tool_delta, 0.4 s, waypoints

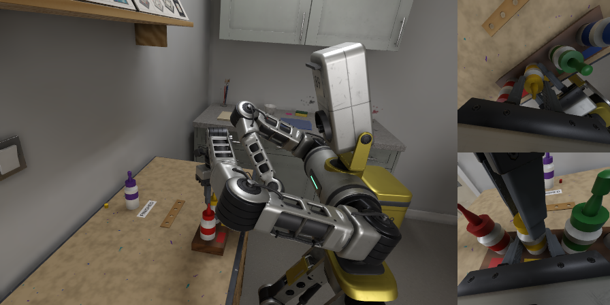R -15 529 712, -88 47 -1, -1 0 100, 43. L -17 479 712, 0 100 0, 86 0 51, 35. Base. Camera 1481, 2 40 91, 100 -6 0

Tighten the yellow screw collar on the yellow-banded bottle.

R500500500501500500517 L500500500500500501522 B501500500
